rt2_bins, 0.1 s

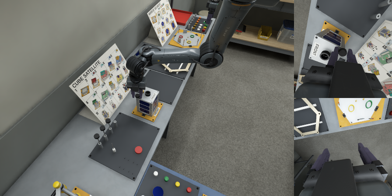R 170 -440 278, 0 0 -100, 0 -100 0, 94. L 367 356 150, 0 0 -100, 95 32 0, 30. Base. Camera 55 901 862, 27 -59 -76, -91 -42 0

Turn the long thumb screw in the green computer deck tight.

0 128 128 128 128 128 128 0 128 128 128 128 128 128 254 128 128 128
